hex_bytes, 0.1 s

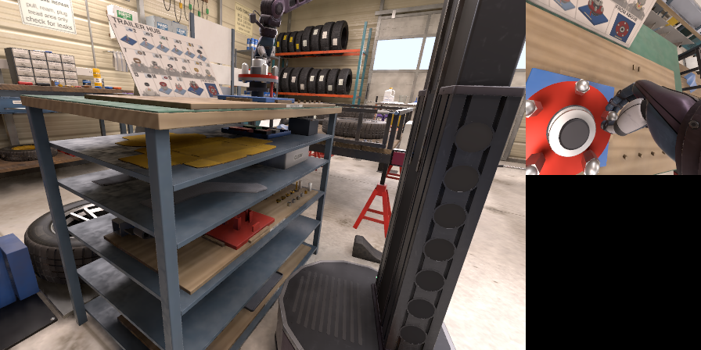R -6 -87 983, 17 93 -33, -43 38 82, 17, tips 13 23 105, 20 52 105, 6 54 106, -8 34 55, -18 33 50. Base. Camera 891, 2 30 95, 100 -5 0

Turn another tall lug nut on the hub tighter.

800800800800800800FFF8168B778A7F47A37DA7FF7A07CC8018017EB7FB7FC7F2800800800
